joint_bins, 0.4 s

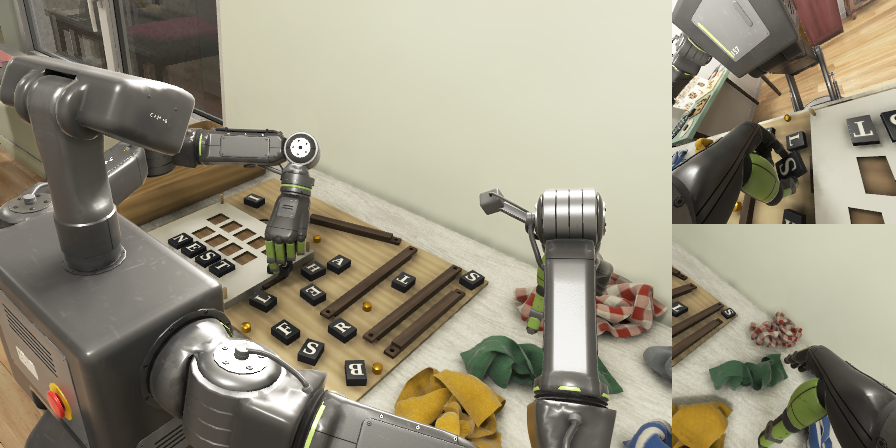R joints 77 70 -42 103 -105 93 -154, 481 -388 219, 0 0 -100, 100 0 0, 96, tips 15 -12 123, 21 106 124, 4 106 125, -13 107 122, -28 104 102. L joints 90 31 -87 84 125 -97 -97, 422 106 72, 3 0 -100, 88 47 2, 16, tips 15 -25 124, 16 -68 125, 7 -43 68, -10 -40 60, -21 -40 54. Torso joints 301. Base. Camera -211 -552 724, 66 54 -52, 66 -75 5

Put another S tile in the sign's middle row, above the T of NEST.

128 128 128 127 128 128 128 255 128 128 128 128 128 128 128 128 128 128 128 128 128 128 128 131 163 127 156 123 161 167 3 128 128 128 128 128 128 128 128 125 128 127 126 128 127 126 127 128 128 128
